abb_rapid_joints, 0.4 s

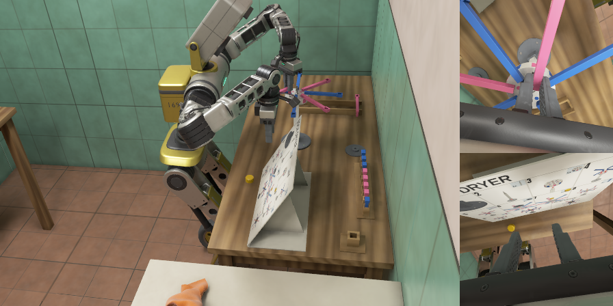R joints 148 69 -120 125 -60 100 55, 304 -276 317, 0 0 -100, -3 -100 0, 46. L joints 116 40 -93 119 113 -92 -59, 343 122 281, 0 0 -100, -68 73 0, 11. Torso joints 354. Base. Camera 437 -1565 1165, -17 80 -58, 99 15 -8
T_ROB_R: MoveAbsJ [148.3,69.0,-120.2,125.4,-59.8,99.5,55.3], vmax, fine, tool0;
T_ROB_R: g_MoveTo 46.2;
T_ROB_L: MoveAbsJ [115.5,40.4,-93.3,118.8,113.3,-92.3,-58.8], vmax, fine, tool0;
T_ROB_L: g_MoveTo 10.9;
Set_torso [354.4];
Set_base [0.0,0.0,0.0];

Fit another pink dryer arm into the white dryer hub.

T_ROB_L: MoveAbsJ [113.8,40.3,-94.4,119.4,111.1,-90.8,-58.1], vmax, fine, tool0;
T_ROB_L: g_MoveTo 0.0;
Set_base [-0.2,-0.1,0.0];
